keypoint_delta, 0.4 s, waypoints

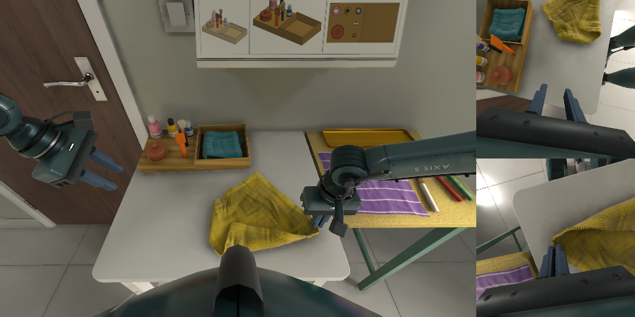R 198 498 264, 0 100 1, -100 0 -1, 4. L -271 361 297, 40 90 17, 1 18 -98, 33. Base. Head 0 46. Camera 539, 0 72 70, 100 0 0

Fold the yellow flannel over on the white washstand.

R516500482496500500504500500 L602525537477506485475514487 B501500500 E500500
